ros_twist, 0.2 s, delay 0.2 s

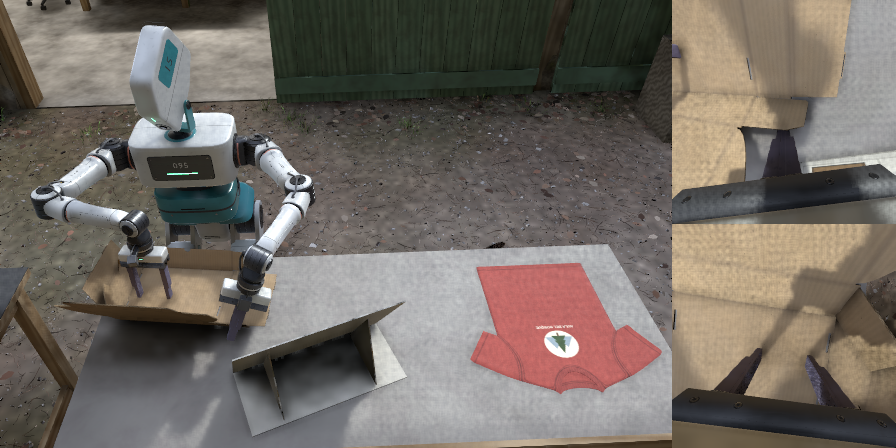R 484 -64 821, 10 -1 -99, -11 -99 0, 80. L 662 194 838, 22 -37 -90, 3 93 -37, 0. Base. Camera 1574 484 2045, -75 1 -66, 3 100 -2

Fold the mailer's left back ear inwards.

right_twist: {linear: {x: 0.001, y: 0.001, z: -0.015}, angular: {x: 0.00, y: 0.00, z: 0.00}}
right_gripper: {position: 0.080}
left_twist: {linear: {x: 0.000, y: -0.002, z: -0.002}, angular: {x: 0.00, y: 0.00, z: 0.00}}
left_gripper: {position: 0.000}
cmd_vel: {linear: {x: 0.000, y: 0.000}, angular: {z: 0.00}}
